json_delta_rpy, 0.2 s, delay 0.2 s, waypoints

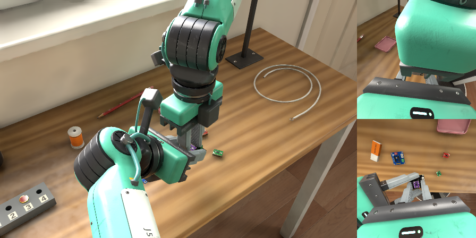R 490 -144 93, -4 4 -100, -55 -83 -1, 24. L 492 -141 84, -49 -68 -54, -83 55 5, 41. Camera 469 288 565, 8 -72 -69, -99 -14 4

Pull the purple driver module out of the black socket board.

{"right": {"position": {"x": 0.0, "y": -1.1, "z": -1.5}, "grip": 0.00}, "left": {"position": {"x": 0.3, "y": -0.5, "z": -0.1}, "rotation": {"roll": -0.1, "pitch": 0.0, "yaw": 0.0}, "grip": 0.28}}
